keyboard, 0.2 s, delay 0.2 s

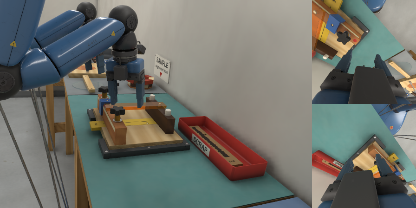R -59 260 741, 10 99 9, -96 7 25, 70. L -229 260 1106, 14 99 9, -77 6 64, 70. Base. Camera 1326, 3 33 94, 100 -10 0

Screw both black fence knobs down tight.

R> r1
